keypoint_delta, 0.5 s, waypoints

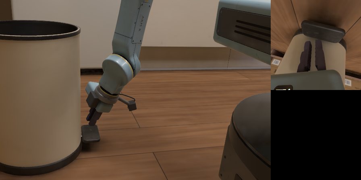R -103 384 735, -41 91 11, 47 32 -82, 10. Camera 462, 2 36 93, 100 -6 0

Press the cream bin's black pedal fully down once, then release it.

R554430514470481551529519450
